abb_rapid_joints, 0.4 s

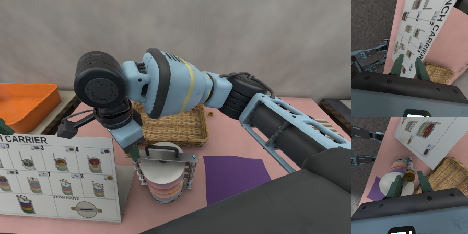R joints 103 7 -71 104 87 -108 -20, 385 29 1045, 0 1 -100, 91 42 0, 42. L joints 148 54 -111 109 -67 92 -52, 439 279 1131, 0 0 -100, 97 -25 0, 32. Torso joints 454. Base. Head -18 46. Camera 162 -25 1370, 66 -22 -72, -31 -95 0
T_ROB_R: MoveAbsJ [103.1,7.4,-71.5,103.9,86.7,-107.9,-20.0], vmax, fine, tool0;
T_ROB_R: g_MoveTo 42.4;
T_ROB_L: MoveAbsJ [147.9,53.7,-111.1,109.1,-66.7,92.4,-52.3], vmax, fine, tool0;
T_ROB_L: g_MoveTo 32.3;
Set_torso [453.8];
Set_base [0.0,0.0,0.0];
Set_head [-18.1,45.8];

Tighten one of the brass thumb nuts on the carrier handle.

T_ROB_R: MoveAbsJ [103.2,7.2,-71.6,103.6,86.8,-108.0,-24.6], vmax, fine, tool0;
Set_base [0.1,-0.1,0.0];
